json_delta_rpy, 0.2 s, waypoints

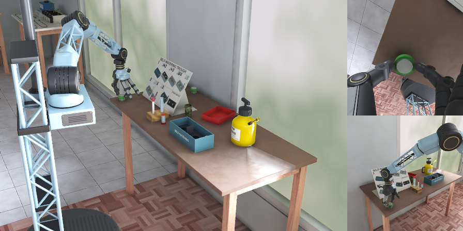R 474 700 829, 1 -2 -100, 58 -81 2, 45, tips 0 -36 176, 30 125 157, 0 32 178, -30 107 171. Base. Camera -65 -1912 1855, 30 86 -41, 94 -33 0

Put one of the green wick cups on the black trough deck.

{"arm": {"position": {"x": -0.3, "y": -0.6, "z": 6.6}, "grip": 0.20, "thumb": {"thumb_x": 0.0, "thumb_y": 8.1, "thumb_z": -1.5}, "index": {"index_x": 0.0, "index_y": -0.9, "index_z": 0.5}, "middle": {"middle_x": 0.0, "middle_y": -13.5, "middle_z": -3.2}, "ring": {"ring_x": 0.0, "ring_y": 2.5, "ring_z": -1.8}}}
